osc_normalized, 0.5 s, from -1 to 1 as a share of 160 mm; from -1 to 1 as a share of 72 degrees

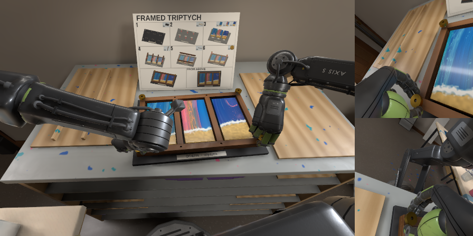R 303 -361 52, -1 0 -100, -85 53 0, 22, tips 15 28 125, 23 65 125, 6 64 125, -10 41 66, -21 39 59. L 372 22 52, 1 0 -100, -80 -60 0, 20, tips 14 -29 123, 23 -64 125, 6 -65 124, -10 -41 63, -21 -40 57. Base. Head -16 50. Camera 97 -24 496, 62 -17 -77, -27 -96 0

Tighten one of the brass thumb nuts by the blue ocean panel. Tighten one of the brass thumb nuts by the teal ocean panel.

[-0.003, -0.002, 0.005, -0.009, 0.000, -0.616, 0.93, 0.006, 0.077, -0.023, -0.005, -0.025, -0.012, 0.000, -0.036, -0.018, 0.000, 0.000, -0.019, 0.004, -0.001, -0.016, -0.001, 0.003, 0.002, 0.002, -0.005, -0.601, 0.92, -0.001, -0.009, -0.003, -0.001, 0.008, 0.001, 0.000, 0.000, 0.000, 0.001, -0.007, -0.031, -0.003, -0.003, -0.015, 0.000, 0.000, 0.000, 0.000, 0.000]
